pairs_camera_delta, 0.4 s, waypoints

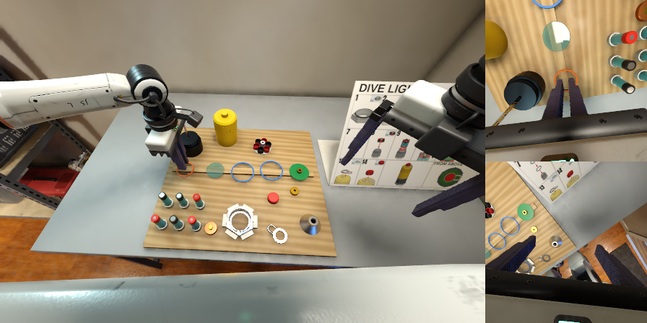R 257 37 344, 0 57 82, 66 62 -43, 128. L -182 5 567, 0 58 82, -10 81 -57, 12. Base. Head -2 55. Camera 1323, 0 -57 -82

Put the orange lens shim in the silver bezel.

R: position x=+0 y=+0 z=+0 rotation rx=+0.0 ry=+0.0 rz=-0.1 | L: position x=-1 y=+10 z=+17 | base forward=+0 left=+0 turn_left=+0.0 | head pan=+0.1 tilt=+0.0
